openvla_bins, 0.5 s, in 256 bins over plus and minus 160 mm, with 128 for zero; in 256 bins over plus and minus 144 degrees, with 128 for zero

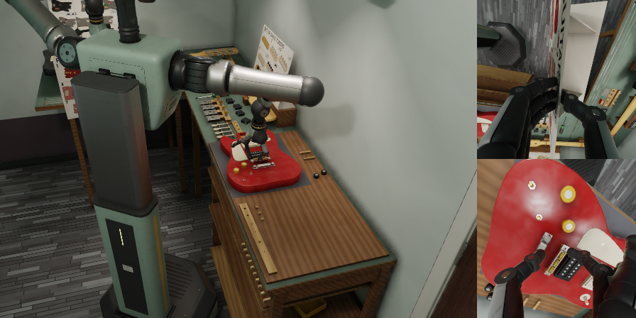R 69 -15 1755, -7 78 62, -77 -44 46, 34, tips 0 -27 145, 23 102 129, 0 25 146, -23 101 131. L -616 -477 1867, -5 77 64, -42 -60 68, 0, tips 0 9 144, 23 -6 146, 0 -6 146, -23 -6 146. Base. Camera 1122, 2 -81 -59

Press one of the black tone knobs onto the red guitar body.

234 144 131 127 137 133 69 128 128 128 128 128 128 128 128 128 128 128 128 129 128 128 128 128 128 0 128 128 128 128 128 128 128 128 128 128 128 128 128 128 128
